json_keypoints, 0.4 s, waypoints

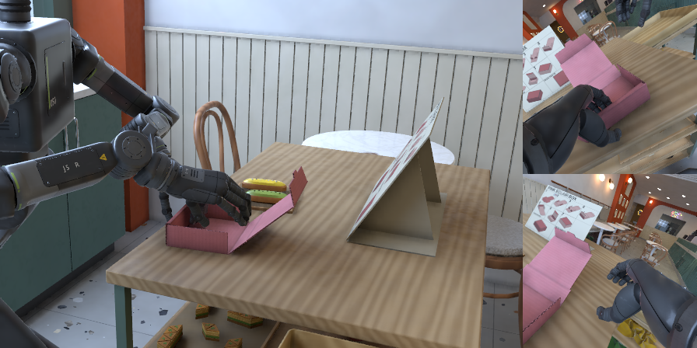R 447 -277 989, 34 32 -88, 94 -10 32, 60, tips 15 9 124, 21 84 125, 4 84 125, -13 85 122, -27 87 109. L 345 -49 888, 10 -22 -97, -90 40 -18, 45, tips 15 -17 124, 21 -77 125, 4 -77 125, -13 -77 121, -27 -79 109. Base. Camera 484 -1374 1443, 3 95 -32, 100 -2 4
{"right": {"points": [406.3, -316.0, 1095.6, 409.3, -273.5, 976.6, 484.4, -281.4, 1002.4], "thumb": [15.1, 9.3, 124.0], "index": [21.0, 83.9, 125.4], "middle": [3.8, 84.1, 125.2], "ring": [-12.7, 85.1, 121.8], "little": [-27.5, 87.0, 109.5]}, "left": {"points": [333.5, -23.3, 1004.7, 316.0, -36.3, 882.3, 374.6, -62.1, 894.0], "thumb": [14.8, -17.0, 124.2], "index": [20.6, -77.0, 125.2], "middle": [3.7, -77.1, 125.1], "ring": [-13.0, -77.2, 121.4], "little": [-27.4, -79.1, 109.4]}, "base": [0.0, 0.0, 0.000]}

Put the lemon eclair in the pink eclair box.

{"right": {"points": [406.1, -316.0, 1095.7, 408.9, -273.5, 976.6, 484.3, -281.4, 1002.5], "thumb": [15.0, 9.5, 124.0], "index": [21.0, 84.1, 125.4], "middle": [3.8, 84.2, 125.2], "ring": [-12.7, 85.3, 121.8], "little": [-27.5, 87.1, 109.4]}, "left": {"points": [337.8, -17.1, 1080.2, 320.8, -30.7, 957.7, 380.0, -54.9, 969.5], "thumb": [14.9, -17.0, 124.2], "index": [20.6, -76.8, 125.2], "middle": [3.7, -77.4, 124.9], "ring": [-13.0, -76.7, 121.1], "little": [-28.2, -78.7, 109.3]}, "base": [-0.1, -0.1, 0.000]}
